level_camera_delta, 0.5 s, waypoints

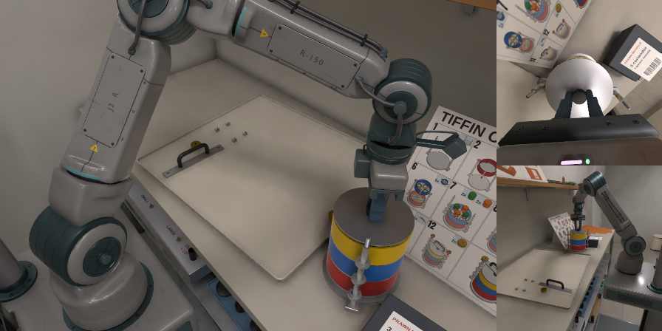R 193 480 447, 0 100 0, -17 0 -99, 26. Base. Camera 668, -3 64 77, 100 5 0

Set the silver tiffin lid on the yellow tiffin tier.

R500506500500500500474 B500500500
